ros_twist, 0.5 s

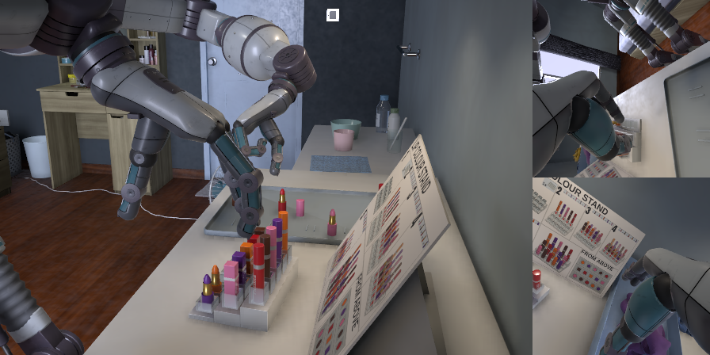R 581 -280 253, 0 0 -100, 100 0 0, 119, tips 21 -14 152, 30 130 154, 6 130 155. L 546 230 156, 32 -49 -81, 82 57 -3, 14, tips 22 -34 153, 23 -82 155, 9 -54 93. Base. Camera 793 -796 462, -22 93 -30, 97 23 0

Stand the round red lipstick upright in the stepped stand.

right_twist: {linear: {x: 0.000, y: 0.000, z: 0.000}, angular: {x: 0.00, y: 0.00, z: 0.00}}
right_gripper: {position: 0.119}
right_thumb: {thumb_x: 0.000, thumb_y: 0.000, thumb_z: 0.000}
right_index: {index_x: 0.000, index_y: 0.000, index_z: 0.000}
right_middle: {middle_x: 0.000, middle_y: 0.000, middle_z: 0.000}
left_twist: {linear: {x: 0.017, y: 0.246, z: -0.047}, angular: {x: 0.01, y: -0.05, z: -0.19}}
left_gripper: {position: 0.014}
left_thumb: {thumb_x: 0.000, thumb_y: 0.000, thumb_z: 0.000}
left_index: {index_x: 0.000, index_y: 0.000, index_z: 0.000}
left_middle: {middle_x: 0.000, middle_y: 0.000, middle_z: 0.000}
cmd_vel: {linear: {x: 0.000, y: 0.000}, angular: {z: 0.000}}
